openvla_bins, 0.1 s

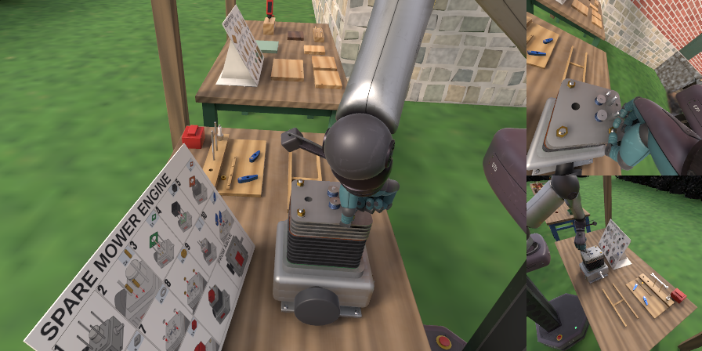R 155 74 608, -2 81 59, 55 -48 68, 2, tips 18 34 107, 19 58 108, 7 43 74, -10 40 66, -22 39 59. Base. Camera 628, 3 -81 -59

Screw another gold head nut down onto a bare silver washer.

128 128 128 128 128 128 0 128 128 128 128 127 128 128 128 128 128 128 128 128 128 128 128 128 128
